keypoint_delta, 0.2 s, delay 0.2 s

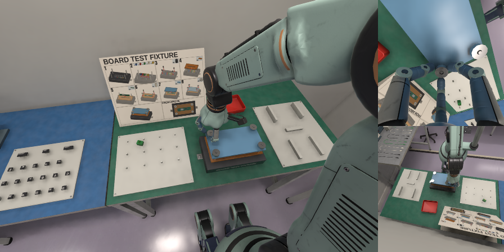R 83 525 327, 0 100 -1, -79 0 -62, 31, tips 0 -23 146, 20 12 146, -21 12 146. Base. Head -10 56. Camera 643, 0 83 56, 100 0 0

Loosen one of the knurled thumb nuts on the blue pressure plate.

R500500500513500454486500546t500499500i502501500m500500500 B500500500
